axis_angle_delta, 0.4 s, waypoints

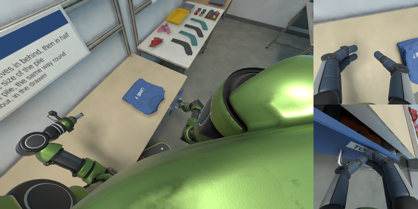R 444 -457 747, 83 3 -55, 48 -53 70, 0, tips 0 -4 145, 12 5 146, -12 5 147. L 480 317 1108, 61 8 -79, 21 -98 6, 39, tips 0 29 146, 12 -27 146, -12 -27 147. Base. Head -26 63. Camera 88 -29 1694, 41 -20 -89, -43 -90 0

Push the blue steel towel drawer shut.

right position: 1.8 1.4 -0.1; rotation: 0.93 0.36 0.06 0.4; thumb: 0.0 0.1 -0.1; index: 0.0 -0.1 0.0; middle: 0.0 -0.1 0.0
left position: 0.1 0.0 0.0; rotation: -0.99 0.12 -0.09 0.1; gripper: 3.8; thumb: 0.0 0.0 0.0; index: 0.0 0.0 0.0; middle: 0.0 0.0 0.0
base: 0.0 0.0 0.0
head: 0.1 0.0
